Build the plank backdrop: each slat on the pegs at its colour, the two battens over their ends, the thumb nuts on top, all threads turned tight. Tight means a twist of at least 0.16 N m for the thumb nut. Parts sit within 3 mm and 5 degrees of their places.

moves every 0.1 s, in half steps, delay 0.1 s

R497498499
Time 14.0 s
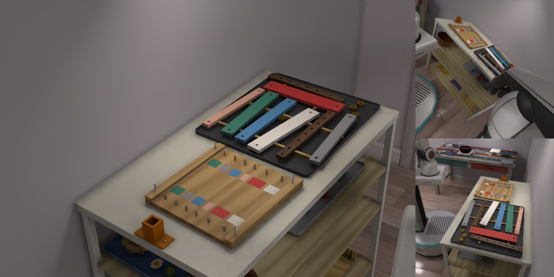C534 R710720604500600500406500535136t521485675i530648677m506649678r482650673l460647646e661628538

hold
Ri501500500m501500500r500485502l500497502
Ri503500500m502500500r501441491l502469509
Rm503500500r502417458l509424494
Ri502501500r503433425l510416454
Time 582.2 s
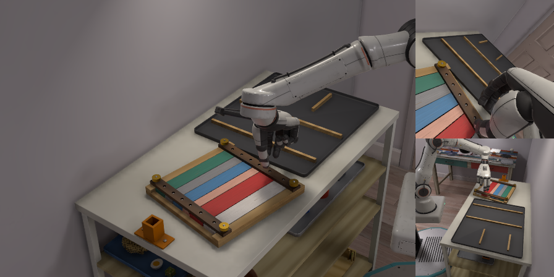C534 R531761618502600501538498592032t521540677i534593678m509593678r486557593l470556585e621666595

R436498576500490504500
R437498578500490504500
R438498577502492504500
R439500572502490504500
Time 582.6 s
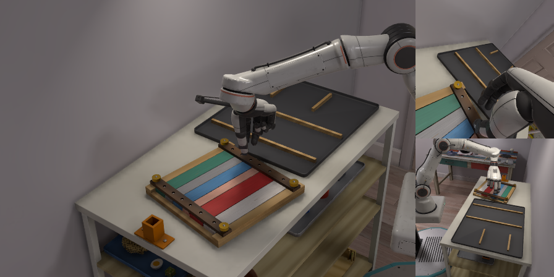C534 R516761634502600500532499595032t521540677i534593678m509593678r486557593l470556585e612671599

R444502568499488503500
R450506562499492503500
R458510550502496504500
R473516530502498504500
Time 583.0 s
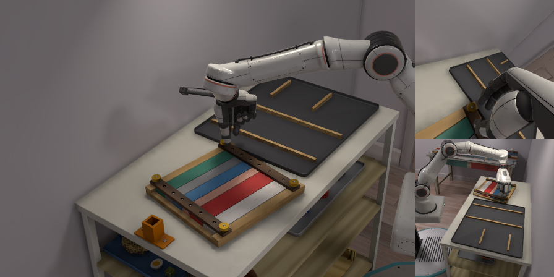C534 R504762648502600499526500596032t521540677i534593678m509593678r486557593l470556585e602678605

R487518516
R496512506
R501502502
hold
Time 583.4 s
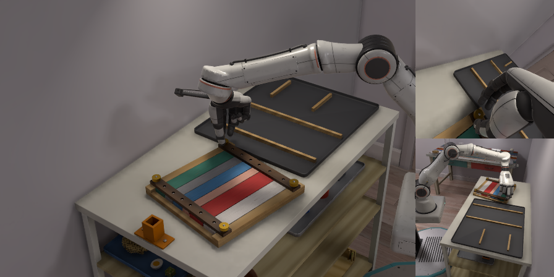C534 R501765652501600500526500597032t521540677i534593678m509593678r486557593l470556585e598681607

hold
R499508498504500500500
R498516496508500499500
R500518496506500500500
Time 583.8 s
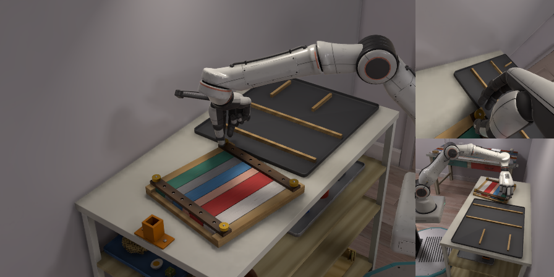C534 R501767652501600502526498597032t521540677i534593678m509593678r486557593l470556585e598681606

R504512498
hold
R503500501
hold
hold
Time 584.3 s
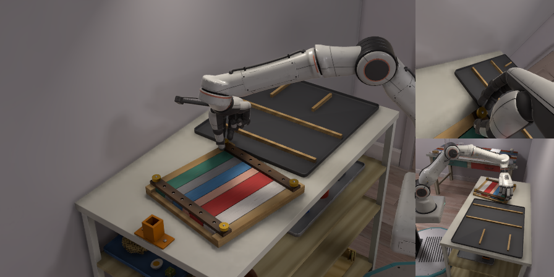C534 R501769651501600504526496597032t521540677i534593678m509593678r486557593l470556585e598682605

hold
Rt501504500i500498500m500497500
Rt501506500i500495500m500495500
Rm500495500
Rt500505500i500495500m500495500
Rt500505500i500495500m500499500
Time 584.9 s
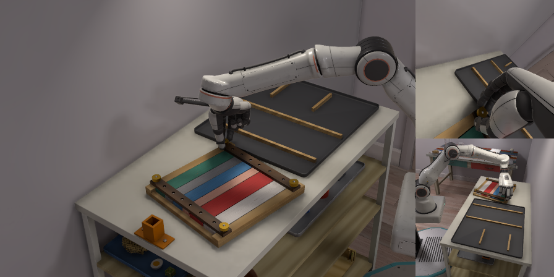C534 R501769651501600504526496597022t522545677i534589678m509589678r486557593l470556585e597682606

Rt500505500i500495500
Rt500500499i500495500
Rt501514496i499494498m500492497r500500499l501500498
Rt502526491i498489495m500486494r500500496l501500496
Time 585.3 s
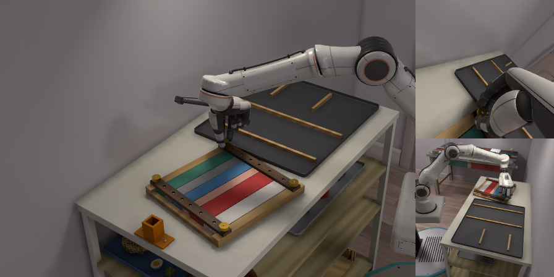C534 R501769651501600504526496597018t522547677i534585679m509589678r486557593l470556585e598682605

Rt502529490i497488495m499486494
Ri497488495m499486494r500500496l501501496
Rr500500496l501501496
Ri498487496r500500496
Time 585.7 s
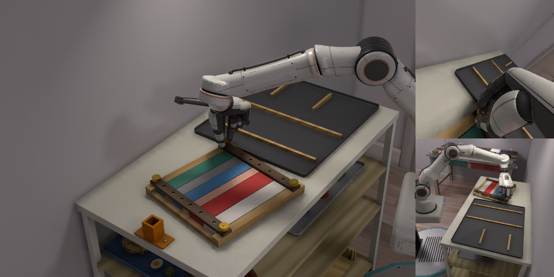C534 R501769651501600504526496597014t522550676i533584678m508587678r486557589l470556580e597682605

Rr499501496l500501497
Rr499501496l500501497
hold
Rt502529489i497486495m500485494r500501497l500501497
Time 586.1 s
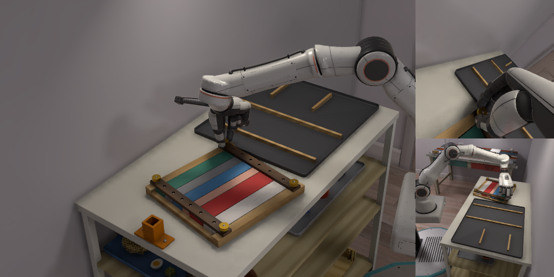C534 R501769651501600504526496597014t522550676i534584678m508587678r486557584l470558576e597682606

Rt503532487i497485494m500483493
Rt503536485i497483493m499482492r500502498l500501498
Rt503538484i497482493m499481491
Rr499502499
R503496501r499502499
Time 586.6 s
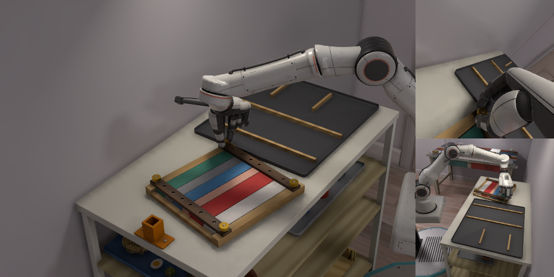C534 R501769651501600504526496596013t522550676i534583678m508586678r486559580l469559573e597682605

hold
R501496502500506500500
R501496502500514500500
R501496502500522500500
R501496502500530500500
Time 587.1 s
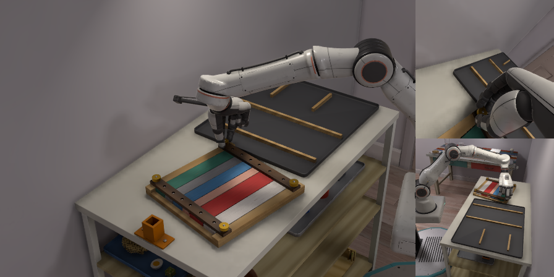C534 R501769651501600503531496595013t521550676i535583678m509587678r486560580l469559572e596684606

R503496501500534500500
R503496501500532500500
R503496501500526500500t507537484m499481491
R503496501500518500500
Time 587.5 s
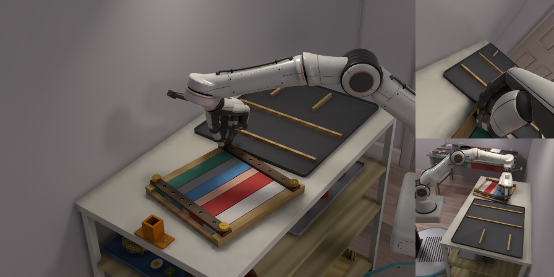C534 R500769651502600503553496585012t518551676i535582677m509586678r486560580l469559572e589692607

R503496501500510500500t510537484
hold
hold
Rt509528489i496488495m500485493
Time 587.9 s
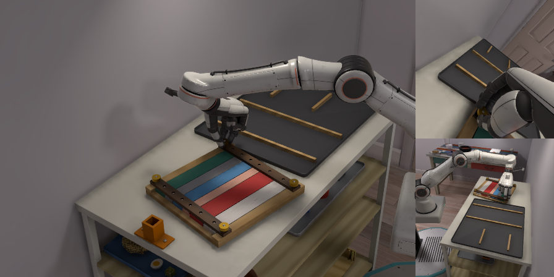C534 R500769651502600504560496580012t517551676i535582677m509587678r486560580l469559572e586695608

Rt503510497i499496498m500495498
Rt500499500i500501500m500501500
Rt500499500i500501500
Rt500499500i500502500m500501500
Rt500499500i500502500m500502500
Rt501494500i500506500m500505500r500499502l500499502
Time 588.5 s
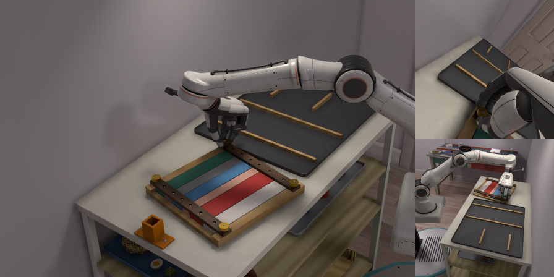C534 R500769652502600503560496580017t517548676i535584677m509589678r486560580l469559572e586695608

Rt503490500i500509500m500508499r501496504l500500504
Rt504493500i499507500m500504499r500498508l500498504
Rm501500500r500499506l502496505
Rm500498500r500500504l501497505
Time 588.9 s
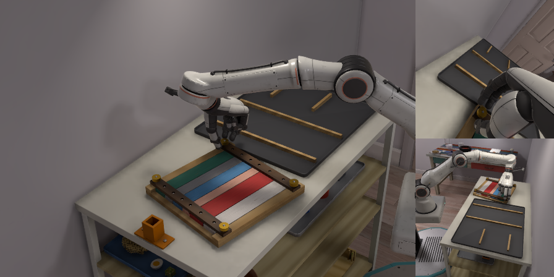C534 R500769651502600503560496580033t520540676i535593677m509595677r486557586l469557577e586695608

Rr500500503l501500503
Rm500499500r500500503l501500503
Rr500500503
Rr500500503l500500503
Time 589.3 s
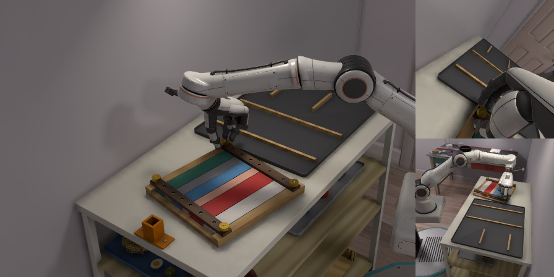C534 R500769651502600503560496580033t521539676i534593677m509594678r486557591l470555582e586695608

R503496501r500500503l500500502
R503480501l500500502
R503462501
R503446501
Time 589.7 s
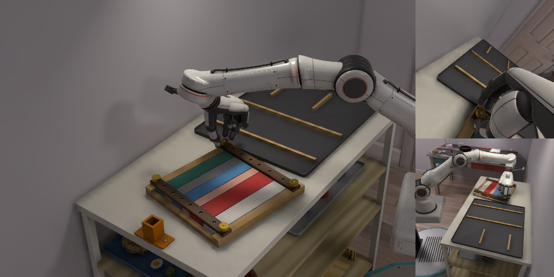C534 R500766652502600503560496580032t521539676i534593677m509593678r486557594l470555585e586695608

R504442500
R502452499
R502468499
R503486501
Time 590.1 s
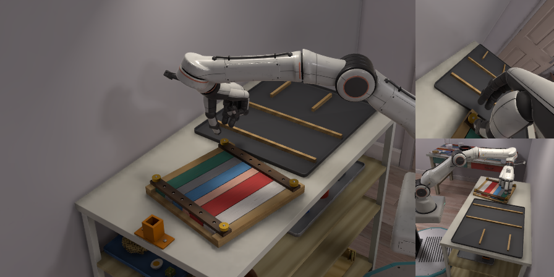C534 R500755651502600503560496580032t521539676i534593677m509593678r486557594l470555585e587694608

hold
hold
hold
hold
B502505500
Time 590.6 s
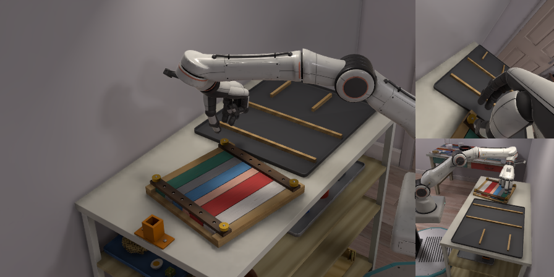C534 R500754652502600504560496580032t521539676i534593677m509593678r486557594l470555585e586695608

B504514500
B508525500
B511535500
B513543500
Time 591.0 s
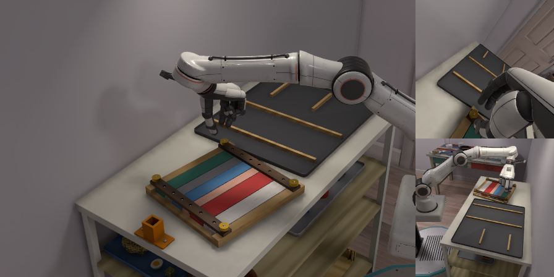C534 R497754647502600503560496580033t521539676i534593677m509593678r486557594l470555585e583695603

B515551500
B517556500
B518560500
R502498499 B519562500
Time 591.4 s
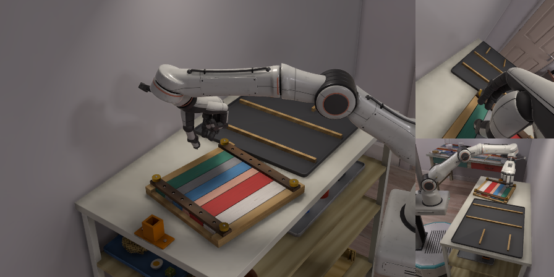C534 R483754629502600503560496580033t521539676i534593677m509593678r486557594l470555585e569695585

B519562500
B519561500
B518560500
B517556500
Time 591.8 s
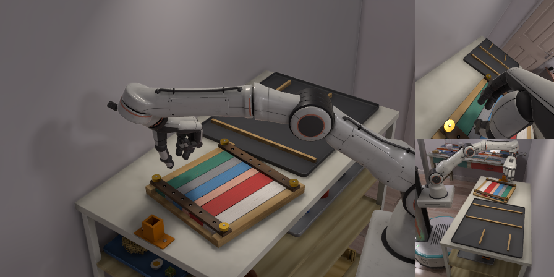C534 R465754606502600504560496580033t521539676i534593677m509593678r486557594l470555585e551695562

B515550500
B513542500
B510534500
B507524500
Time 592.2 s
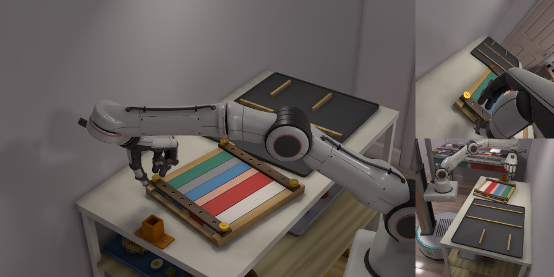C534 R450754588503600504560495580032t521539676i534593677m509593678r486557594l470555585e536695544

B504514500
hold
hold
hold
